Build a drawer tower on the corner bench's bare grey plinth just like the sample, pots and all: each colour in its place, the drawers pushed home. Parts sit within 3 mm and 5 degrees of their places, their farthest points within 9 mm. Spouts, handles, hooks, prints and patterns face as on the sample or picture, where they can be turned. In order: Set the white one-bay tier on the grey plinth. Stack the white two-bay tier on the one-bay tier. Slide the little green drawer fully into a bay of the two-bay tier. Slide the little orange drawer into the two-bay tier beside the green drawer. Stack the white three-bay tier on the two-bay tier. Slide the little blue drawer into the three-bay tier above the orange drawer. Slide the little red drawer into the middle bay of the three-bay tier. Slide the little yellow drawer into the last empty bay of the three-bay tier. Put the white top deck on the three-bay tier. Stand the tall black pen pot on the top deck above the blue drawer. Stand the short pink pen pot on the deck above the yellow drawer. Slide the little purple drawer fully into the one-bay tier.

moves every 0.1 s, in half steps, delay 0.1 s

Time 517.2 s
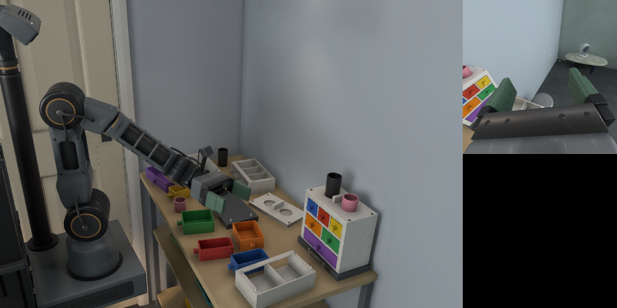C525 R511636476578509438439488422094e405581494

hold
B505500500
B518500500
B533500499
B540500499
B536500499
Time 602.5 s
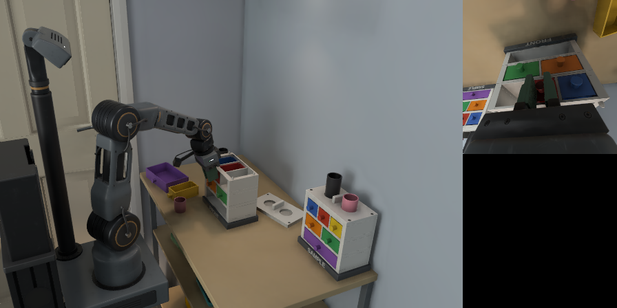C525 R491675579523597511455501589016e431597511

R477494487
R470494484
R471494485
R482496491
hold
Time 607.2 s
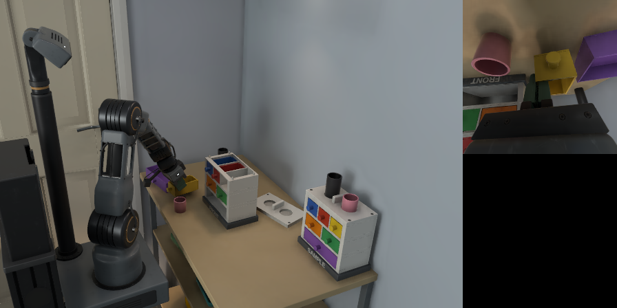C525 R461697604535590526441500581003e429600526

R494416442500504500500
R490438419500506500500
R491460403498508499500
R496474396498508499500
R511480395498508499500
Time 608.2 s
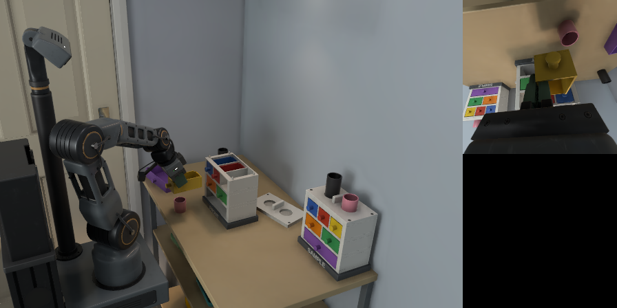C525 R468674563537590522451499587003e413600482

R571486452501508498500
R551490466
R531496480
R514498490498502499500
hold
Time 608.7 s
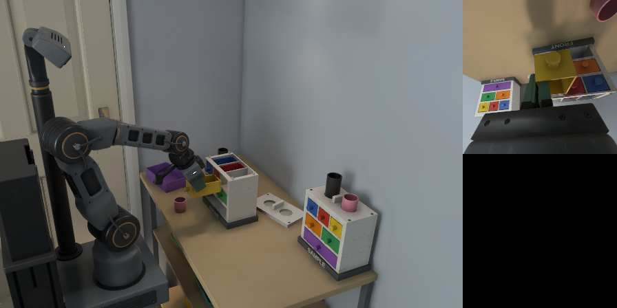C525 R483671553538590520455499589003e407600486

hold
hold
R509502503
R518502509
R523502513
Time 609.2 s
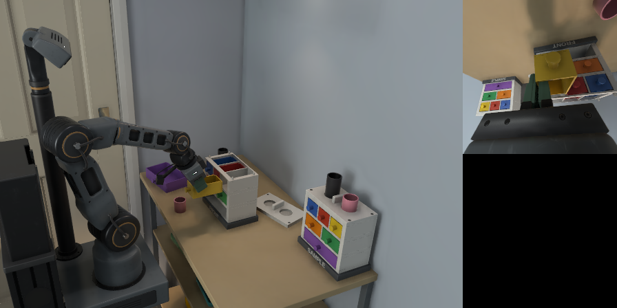C525 R484671552538590519455500590003e407600486

R521502512
R524502511
R526502512
R529500515
R532500516
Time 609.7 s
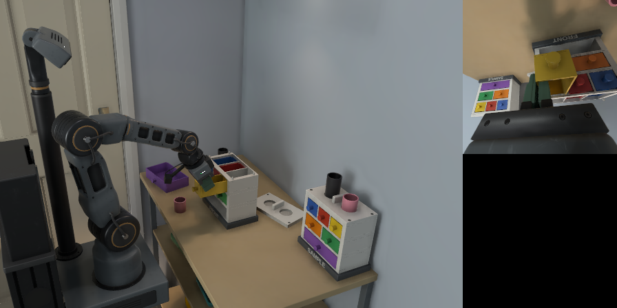C525 R490671555538590519456500590003e412598492

R534500517
R532502516
R530502516
R526502512
R514500507
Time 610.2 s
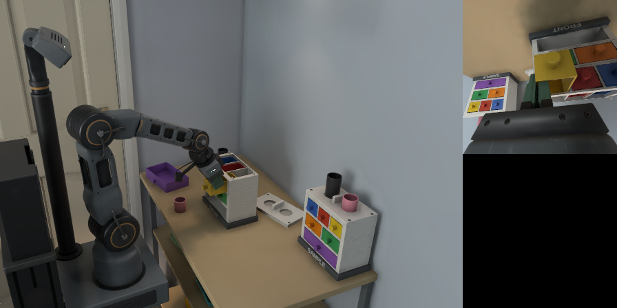C525 R498672560538590519455500590003e419596498

hold
hold
hold
R500500500500500500522
hold
hold
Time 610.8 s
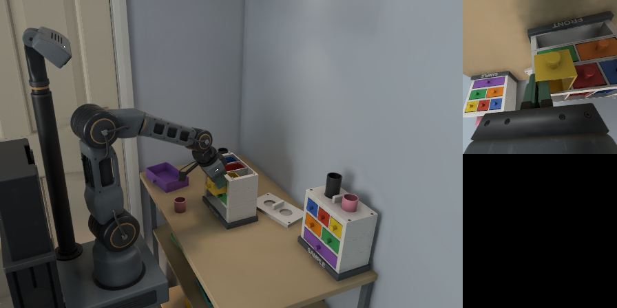C525 R500672560538590519456500590003e420596500

hold
hold
hold
R498492499
R496478499
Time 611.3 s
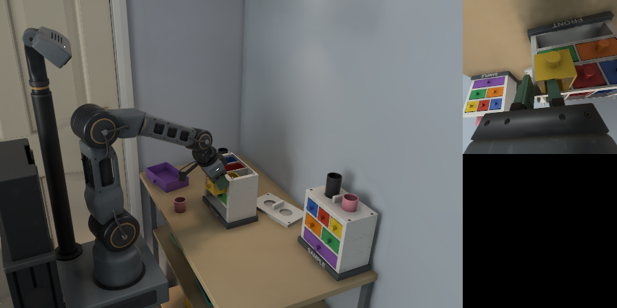C525 R500672560538590519456500590025e420596500

R493466495
R491462495
R484474496
R473492498501500498500
R455508496501500496500
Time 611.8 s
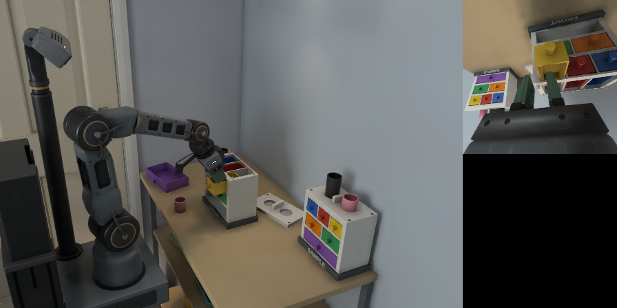C525 R497665560539590519456500590025e417597497

R434514495502500494500
R433524496
R454540498503500499500
R478550501
R494548500500500500500
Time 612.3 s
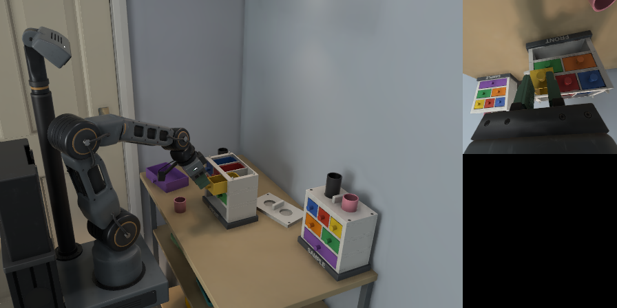C525 R484671559542589521456500590025e411599488

R503532503
R514512507
R522496510
R527490512
R529490515500500500495
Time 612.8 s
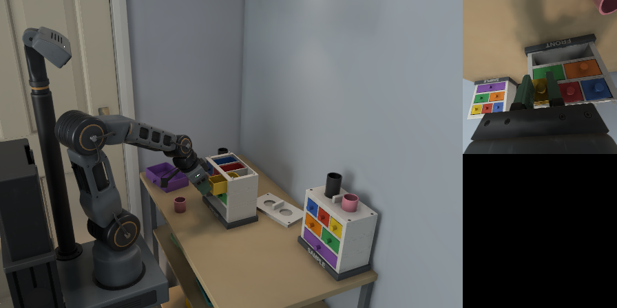C525 R487676561542589521456500590025e414598491

R530496516
R532500516
R532500516
R529500515501500498495
R524500511
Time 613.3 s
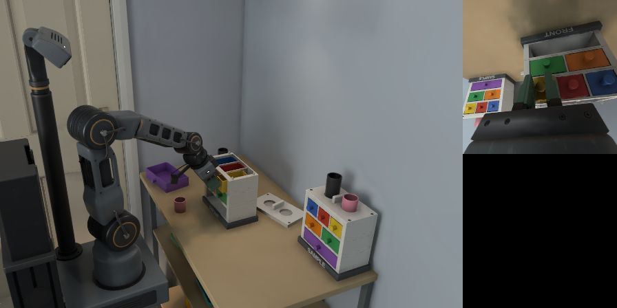C525 R495675564541589520456500590017e419596498

R518500509500500500495
R514500507
R511500506500500500504
R507500503
R497498497
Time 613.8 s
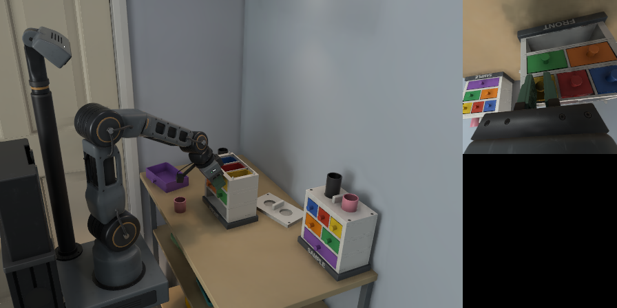C525 R498675566542589521456500590016e423596501

R482496491
R471494485
R468492484
R475496486
R488498493
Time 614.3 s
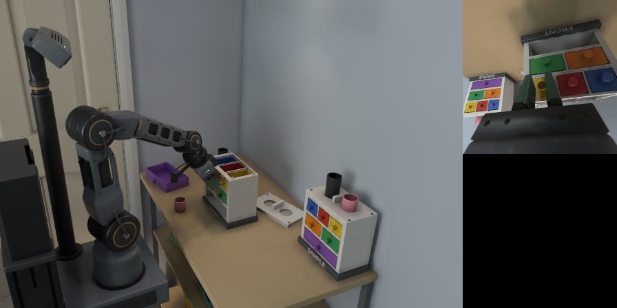C525 R493674564542588521456500590020e419597497

hold
hold
hold
R500490500e500492500
R500476500e500476500
R500458500e500462500
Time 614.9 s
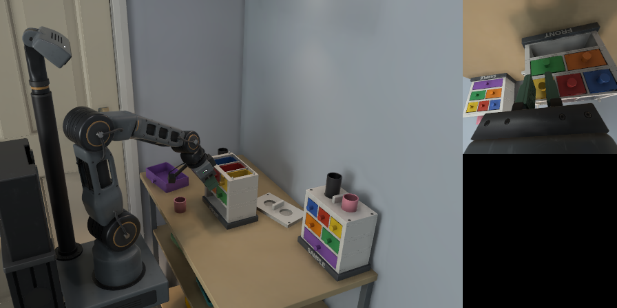C525 R492673563542589520456500590020e417596496

R500448500e499456497
R500446500e499456497
R500452500e500456500
R500456500e500456500
R500458500e500456500
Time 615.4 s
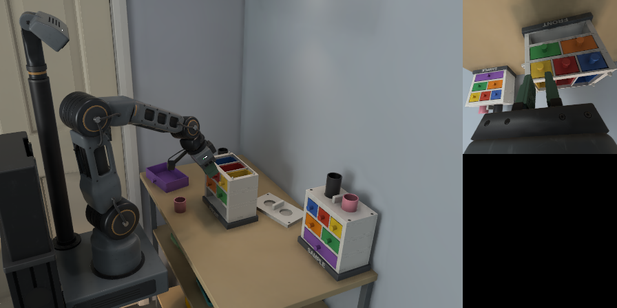C525 R492661563542589521456500590020e417586495

R500466500e503456503
R500480500e505466504
hold
R500500500
hold
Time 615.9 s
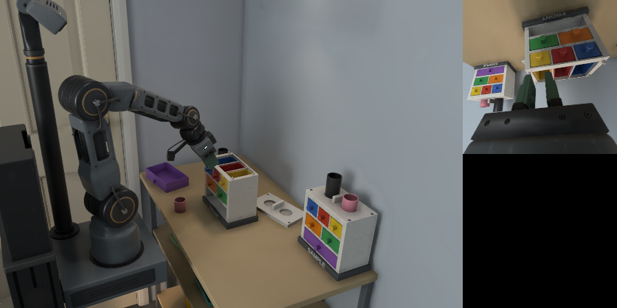C525 R492654563542589521456500590020e418577496

hold
R511498504500494500540
R522500508499488502540
R539502517499480504540
R549500523496472505540
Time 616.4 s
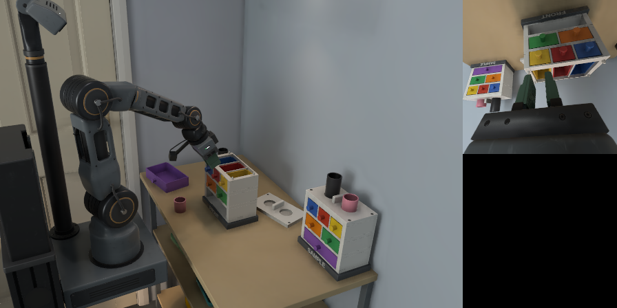C525 R494654564540589522452500588022e419577497

R559500526496466505540
R564502528496462505534
R564502528496462505500
R564502528494462504500
R564500528494462504500
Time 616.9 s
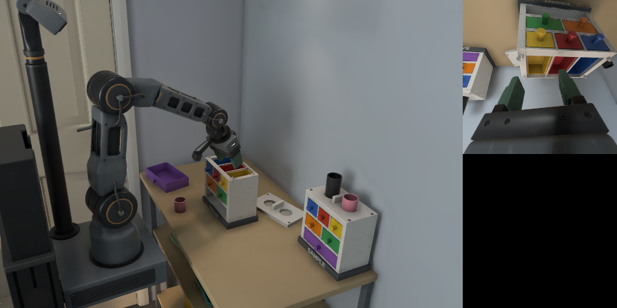C525 R509654571528591529429499570067e432577509

R565500526495462502500
R565502526495462502500
R565502526495462502500
R567502527493464502500
R565502526493464502500
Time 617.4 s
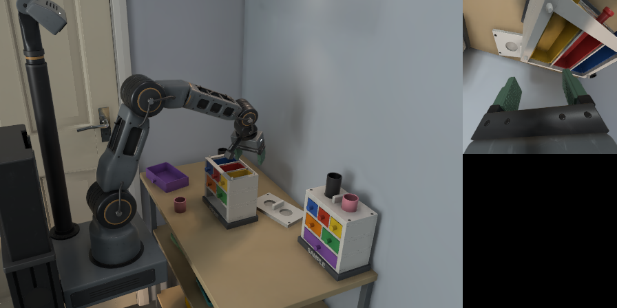C525 R526655577514594532409499542074e450582519

R561506525493462502500
R558510522493462502500
R552518520494464500500
R546526519494464500500
R537536516494462500500
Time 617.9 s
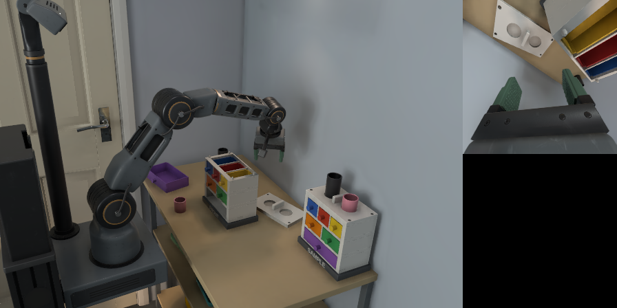C525 R541657583502596528400499510074e468594528

R532546512494462500500
R524556509494464498500
R519562507494464498500
R512568507493464497500
R511570504493462497500
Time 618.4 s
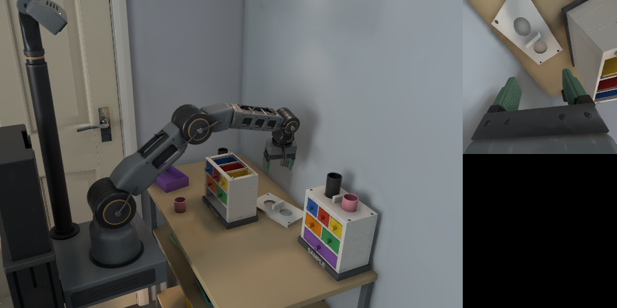C525 R549669586494597522403499476074e479608534

R511572504495462496500
R511570504495464496500
R511568504495466496500
R511562504495468496500
R508548501495476496500
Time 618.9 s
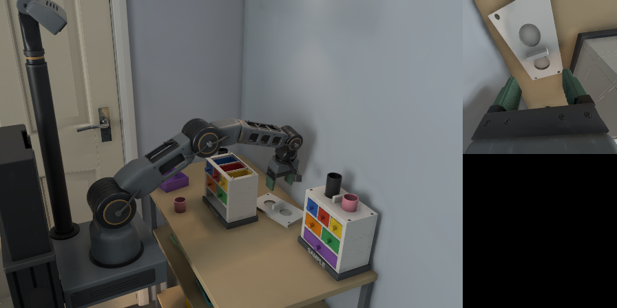C525 R552688588490599514416499446074e485621539

R506532502497484497500
R502514501
R500504500500498500500
R501500498
hold
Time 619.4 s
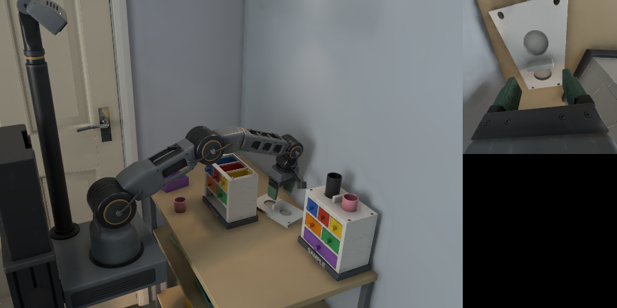C525 R553695588491599510424500435074e487626541

R500500500500500500500
R500500500
R497510503
R497524503
R494536504
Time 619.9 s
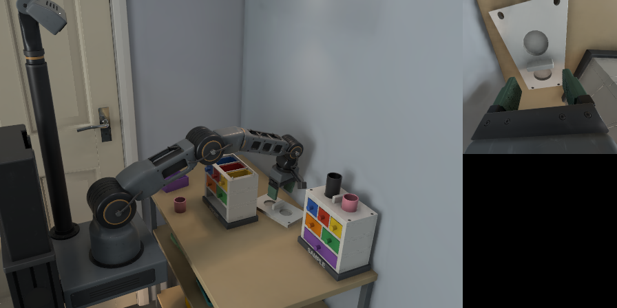C525 R553696588491599510424500435074e487627541

R496540505
R496540505
R499536502500500500495
R500532500
R500526500
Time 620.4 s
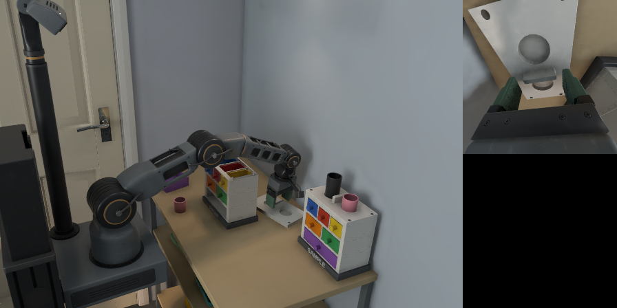C525 R552706589490599510424499435074e488630542

hold
R500504500500500500495
hold
R500500500500500500495
hold
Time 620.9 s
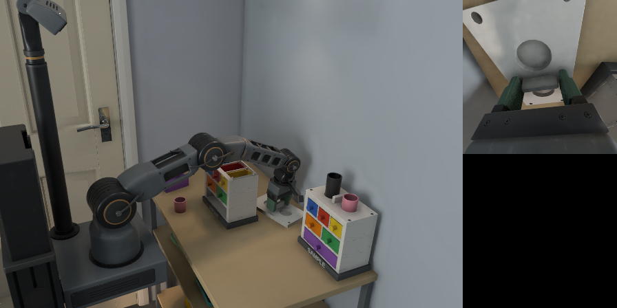C525 R552709589490599510424499435064e488632543

R500500500500500500495
hold
hold
R500484500
R500464500500500500495
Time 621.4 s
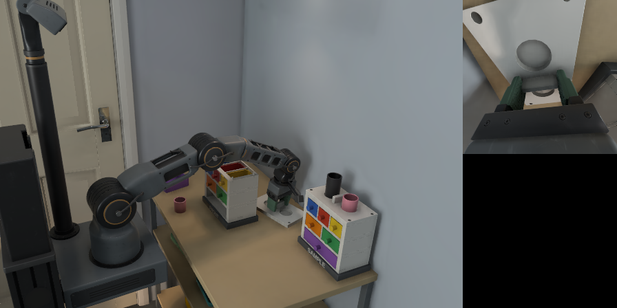C525 R552709589490599510424499435057e488632543

R502430501
R500406500
R500388500
R500384500
R498384499
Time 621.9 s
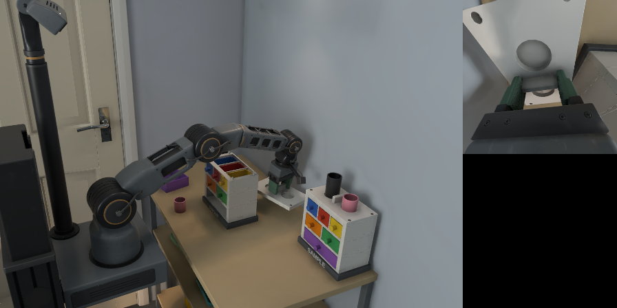C525 R552688589490599510424499435057e486624541

R494386500
R479390499500502500500
R462396499500506500500
R435412497500510500500
R413430498500512500500
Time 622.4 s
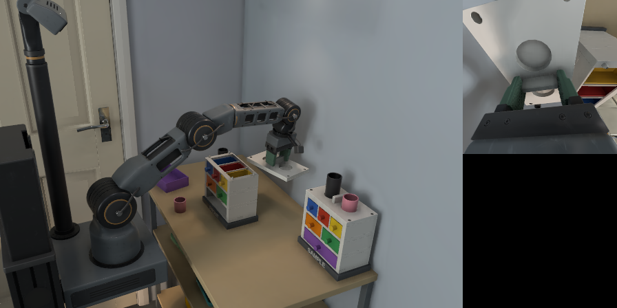C525 R547660589491599511422500437057e481614539

R397454496500516500500
R390474497500516500500
R388486497499516502500
R393492496499516502500
R410498496499516502500
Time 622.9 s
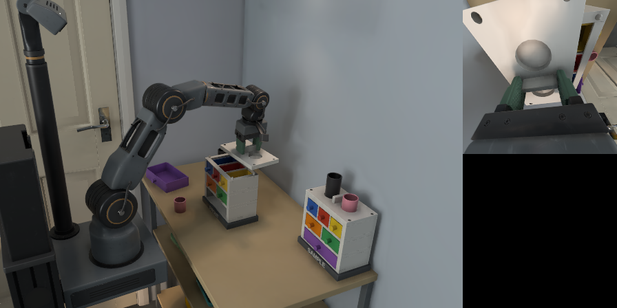C525 R520652588493599512414500449057e460591531

R430506498500512500500
R462516499500506500500
R485522499
hold
R500504500
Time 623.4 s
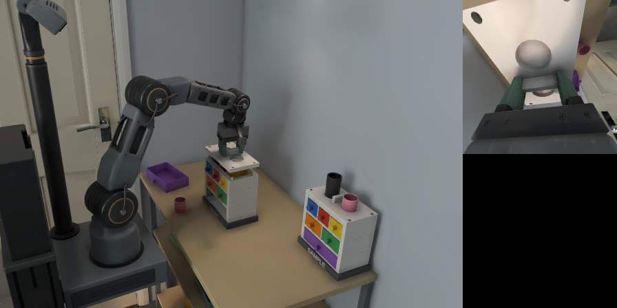C525 R507655588493599512411500455057e450584527

hold
hold
R500508500
R498518499
R500522500
R501518498
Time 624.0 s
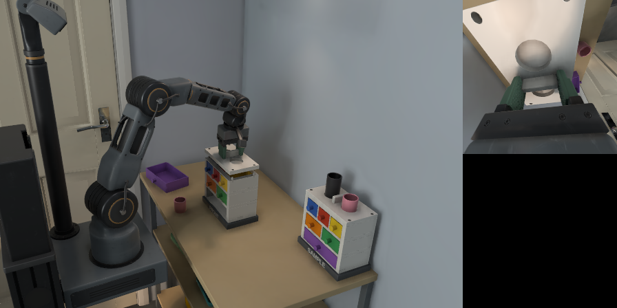C525 R507657588493599512411500455057e450585527

R499514497
R497510497
R498508499
R498506499
R498508499
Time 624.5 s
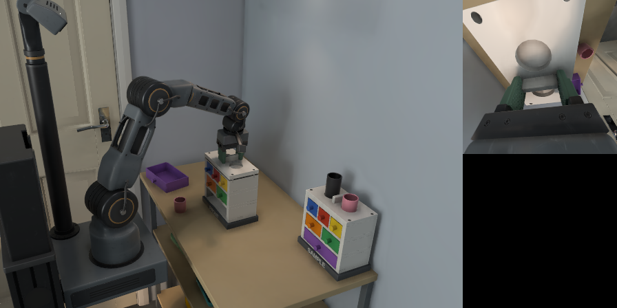C525 R507661588494599512411500455057e450585527

R498510499
hold
hold
R499512497
R499518497
R499524497
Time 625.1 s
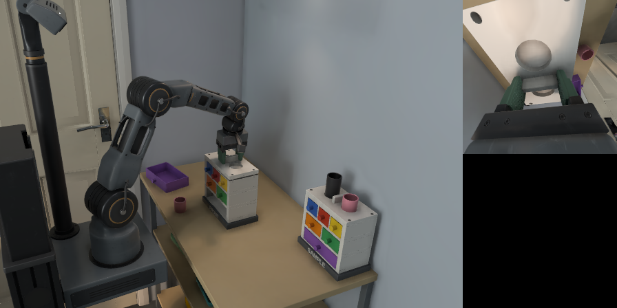C525 R507662588495599511411500455057e450585528

R498528499
R498532499
R498534499497502501500
R498536499
hold
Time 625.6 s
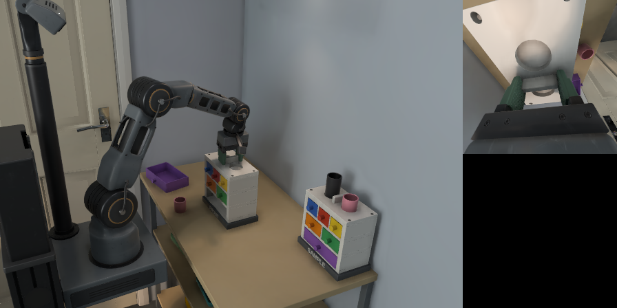C525 R507662588493599513411499455057e451585528

hold
R498526499
R498518499
R498510499
R498504499498502499513
R498502499
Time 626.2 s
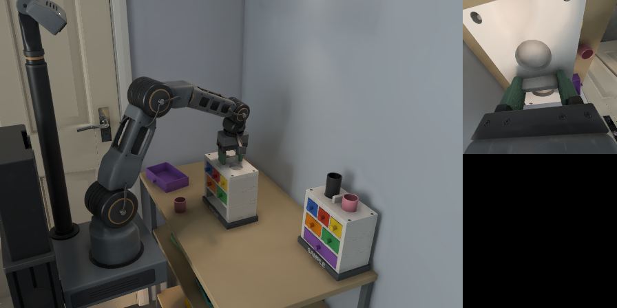C525 R507662588493599513411499455057e451585528

hold
hold
hold
hold
R501498498
R501488498
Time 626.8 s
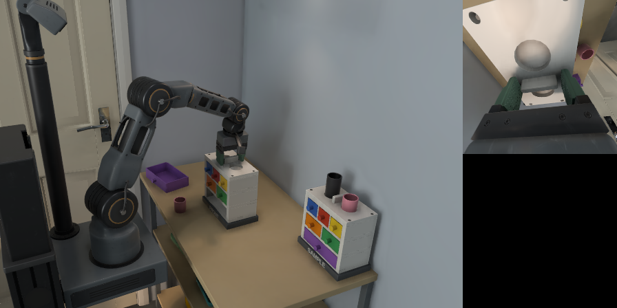C525 R507662588493599512411499455070e451585528

R501472498
R501454496
R504442495
R504446495
R503462497
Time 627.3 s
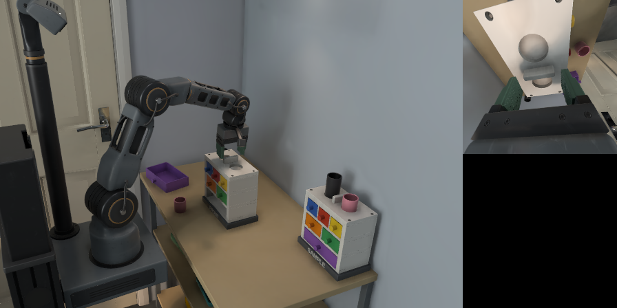C525 R507654587493599512410500455070e449584526

R501482498
R501494498
hold
hold
R496504516504504501500
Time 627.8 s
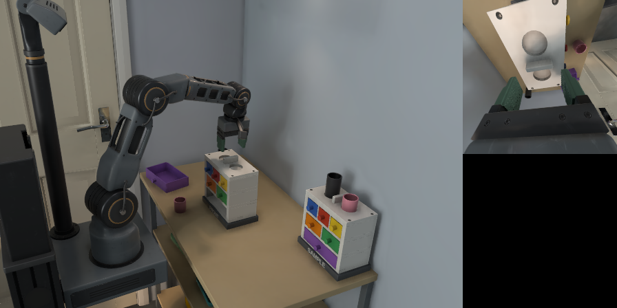C525 R508649586493599512410499455070e448583525

R492508533507508505500
R486514561511514506500
R481520585515518506500
R476524600519522507500
R475524606521524508500
